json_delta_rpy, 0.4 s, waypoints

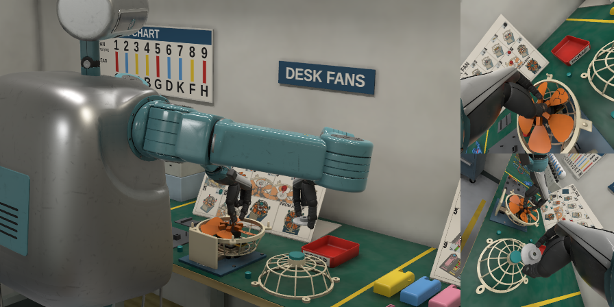R 472 -237 969, 0 0 -100, 48 88 0, 32, tips 16 13 124, 15 75 125, 6 45 63. L 490 -17 917, 0 0 -100, -100 -2 0, 4, tips 15 -32 124, 16 -59 125, 6 -44 74. Base. Camera -754 -1112 1478, 72 65 -23, 67 -74 1

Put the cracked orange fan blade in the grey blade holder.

{"right": {"position": {"x": 0.1, "y": 0.1, "z": 0.0}, "grip": 0.17, "thumb": {"thumb_x": -0.2, "thumb_y": 11.1, "thumb_z": -1.1}, "index": {"index_x": 1.2, "index_y": -10.4, "index_z": -1.3}, "middle": {"middle_x": 0.0, "middle_y": 0.0, "middle_z": -0.1}}, "left": {"position": {"x": -0.3, "y": 1.3, "z": -23.5}, "grip": 0.06, "thumb": {"thumb_x": -0.2, "thumb_y": 0.3, "thumb_z": 0.8}, "index": {"index_x": -0.5, "index_y": -2.9, "index_z": 0.8}, "middle": {"middle_x": -0.1, "middle_y": 0.0, "middle_z": 1.1}}, "base": {"forward": 0.0, "left": 0.1, "turn_left": 0.0}}
